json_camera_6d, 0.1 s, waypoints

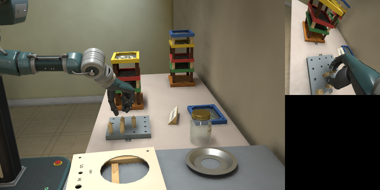R -77 54 1006, 5 94 34, 70 -27 66, 24, tips 15 28 124, 24 66 125, 6 66 125, -10 40 66, -21 39 59. Base. Camera 469, -4 -94 -33
{"arm": {"position": [-0.077, 0.054, 1.006], "rotation": [-0.710, -0.209, 0.673, 0.703, -0.275, 0.656], "gripper": 0.024, "thumb": [0.015, 0.028, 0.124], "index": [0.024, 0.066, 0.125], "middle": [0.006, 0.066, 0.125], "ring": [-0.010, 0.040, 0.066], "little": [-0.021, 0.039, 0.059]}, "base": [0.000, 0.000, 0.000]}

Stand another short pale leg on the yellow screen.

{"arm": {"position": [-0.078, 0.059, 1.008], "rotation": [-0.709, -0.204, 0.675, 0.704, -0.272, 0.656], "gripper": 0.023, "thumb": [0.015, 0.027, 0.124], "index": [0.024, 0.066, 0.125], "middle": [0.006, 0.067, 0.125], "ring": [-0.010, 0.040, 0.065], "little": [-0.021, 0.039, 0.059]}, "base": [0.000, 0.000, 0.000]}
